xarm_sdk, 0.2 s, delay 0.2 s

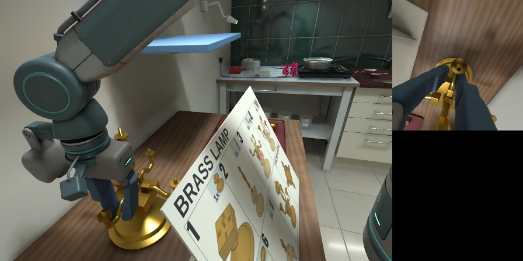R 603 384 105, 2 -7 -100, 93 37 -1, 20. Base. Camera 300 524 412, 53 -72 -45, -82 -57 -5
arm.set_servo_cartesian([602.5, 384.5, 105.5, -179.6, 4.3, 111.6])
arm.set_gripper_position(191)
base.move(0.0, 0.0, 0.0)

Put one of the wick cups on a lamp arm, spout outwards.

arm.set_servo_cartesian([599.8, 383.4, 157.8, -179.8, 3.1, 111.1])
arm.set_gripper_position(530)
base.move(0.1, 0.2, 0.0)
